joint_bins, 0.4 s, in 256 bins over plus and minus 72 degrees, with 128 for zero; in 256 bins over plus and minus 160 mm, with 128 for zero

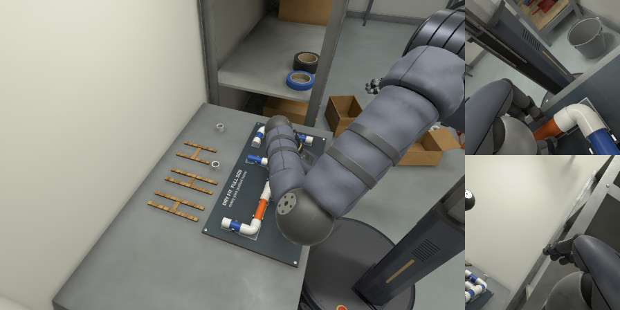R joints -47 39 -19 122 -4 33 13, 258 -102 152, 61 61 -50, 36 35 86, 96, tips 15 -12 123, 21 106 124, 4 106 125, -13 107 122, -28 104 102. L joints -3 54 -33 115 76 -91 -115, 221 254 28, 2 -4 -100, 88 48 0, 6, tips 16 -31 124, 15 -60 126, 7 -45 63, -10 -43 56, -22 -42 51. Torso joints 842. Camera -36 718 700, 54 -41 -73, -61 -79 -1

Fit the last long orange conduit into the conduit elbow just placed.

128 128 128 128 128 128 128 255 128 128 128 128 128 128 128 128 128 128 128 128 128 128 128 128 129 128 128 128 128 127 0 127 135 130 127 121 131 128 128 128 128 128 128 128 128 128 128
